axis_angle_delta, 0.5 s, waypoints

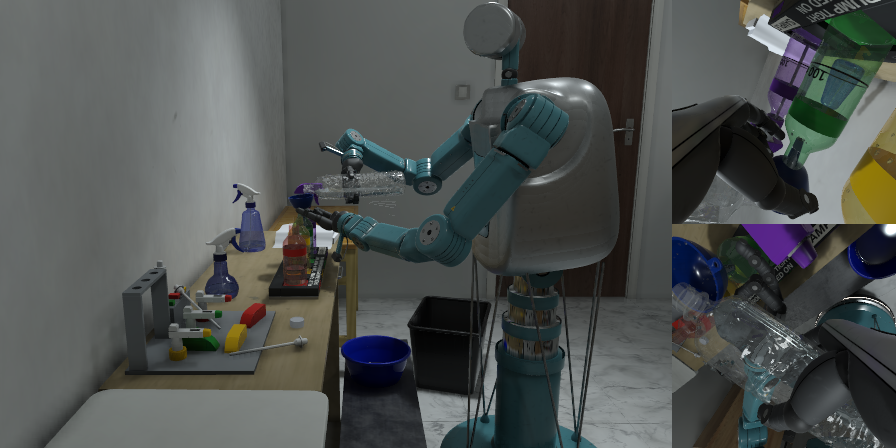R 466 -132 983, -12 99 0, -4 0 -100, 41, tips 15 16 123, 21 76 125, 4 67 128. L 596 -125 920, 93 -17 34, 12 98 17, 51, tips 15 -2 124, 15 -91 125, 6 -44 74. Base. Camera 401 1464 1225, 7 -98 -21, -100 -7 -2

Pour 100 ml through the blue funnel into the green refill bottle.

right position: 0.0 0.0 0.1; rotation: -0.94 0.32 -0.10 0.2; gripper: 2.6; thumb: 0.2 2.4 -0.4; index: 0.0 -1.0 -0.1; middle: 0.1 -2.0 -0.7
left position: 0.0 0.0 0.0; gripper: 5.1; thumb: 0.1 0.0 0.0; index: 0.0 0.0 0.0; middle: 0.0 0.0 0.0
